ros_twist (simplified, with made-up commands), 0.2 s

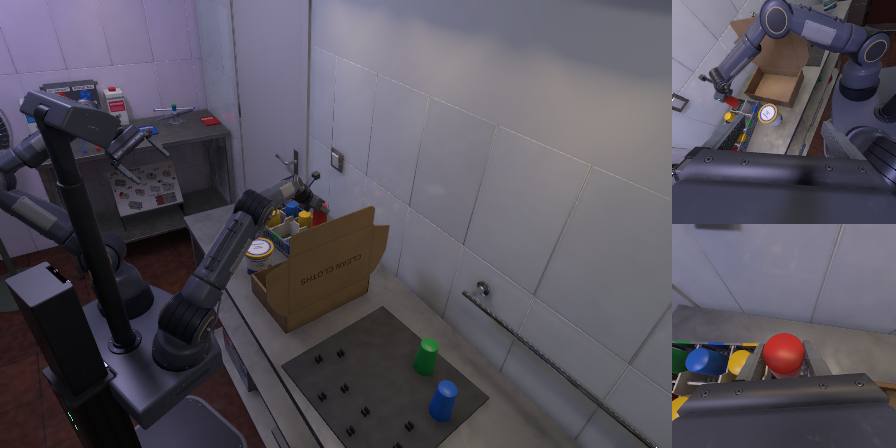R 773 -77 1087, 70 -6 -71, -9 -100 0, 53. L 256 176 1370, 32 -68 -66, -92 -5 -40, 110. Base. Camera -342 -935 1982, 68 47 -57, 60 -80 6

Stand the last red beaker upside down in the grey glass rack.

right_twist: {linear: {x: 0.000, y: 0.001, z: -0.190}, angular: {x: 0.00, y: 0.00, z: -0.02}}
right_gripper: {position: 0.050}
left_twist: {linear: {x: 0.000, y: 0.000, z: 0.000}, angular: {x: 0.00, y: 0.00, z: 0.00}}
left_gripper: {position: 0.110}
cmd_vel: {linear: {x: 0.000, y: 0.000}, angular: {z: 0.00}}
